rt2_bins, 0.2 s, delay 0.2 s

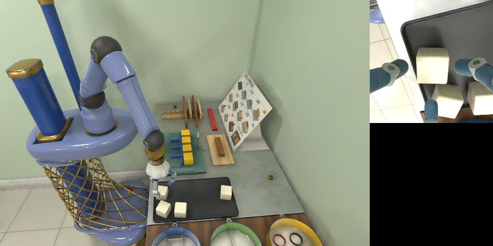R 347 -314 75, 0 0 -100, 72 -69 0, 61, tips 0 -38 146, 33 19 147, -33 19 147. Base. Camera 420 -879 817, 5 80 -60, 100 -8 -2

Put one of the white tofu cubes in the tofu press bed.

0 128 128 117 128 128 128 146 128 128 128 128 128 128 128 128 128 128 128 128
